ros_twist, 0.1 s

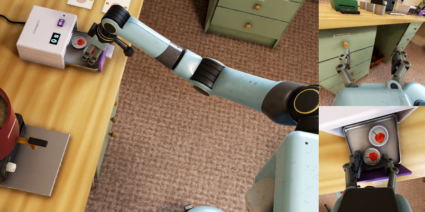R 648 -509 809, 35 -6 -94, -18 -98 0, 58. L 403 314 728, 79 -59 -14, -58 -81 9, 104. Camera 412 277 1997, -2 -48 -88, -97 -19 12

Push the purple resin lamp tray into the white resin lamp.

right_twist: {linear: {x: 0.012, y: 0.001, z: 0.095}, angular: {x: 0.00, y: 0.00, z: 0.00}}
right_gripper: {position: 0.058}
left_twist: {linear: {x: 0.000, y: 0.000, z: 0.000}, angular: {x: 0.00, y: 0.00, z: 0.00}}
left_gripper: {position: 0.104}
